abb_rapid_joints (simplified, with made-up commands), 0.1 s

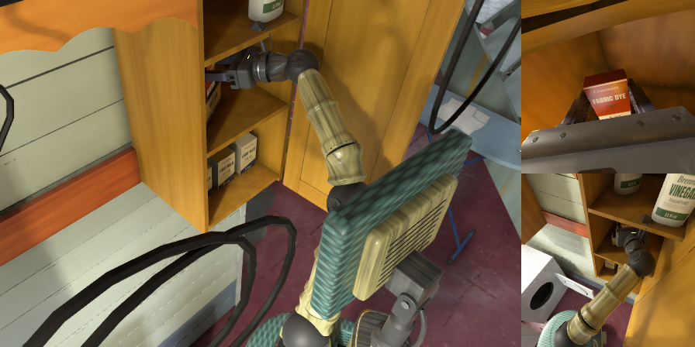R joints -62 -15 -104 62 43 61 -54, 428 -320 1790, 97 2 -22, 2 -100 0, 59. Torso joints 901. Camera 93 529 2366, 15 -69 -71, -96 -28 6
MoveAbsJ [-61.6,-14.9,-103.9,62.2,43.3,61.2,-53.7], v10, fine, tool0;
g_MoveTo 59.3;
Set_torso [900.7];

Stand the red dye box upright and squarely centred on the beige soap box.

MoveAbsJ [-61.5,-14.0,-105.3,62.7,45.2,61.7,-54.8], v60, fine, tool0;
g_MoveTo 58.6;
Set_torso [899.5];
